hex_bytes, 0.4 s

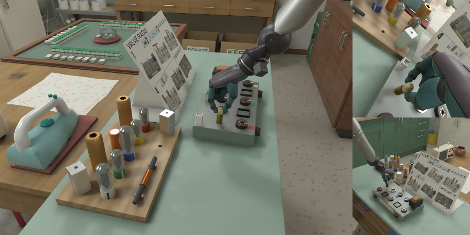R 124 425 675, 0 100 0, -97 0 25, 2, tips 10 35 124, 20 60 125, 7 45 70, -10 41 63, -21 41 56. Base. Camera 525, -1 56 83, 100 1 0

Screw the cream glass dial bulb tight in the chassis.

800800800800800800F977ED74D8337D48AC836800800800800800800800800800800800800
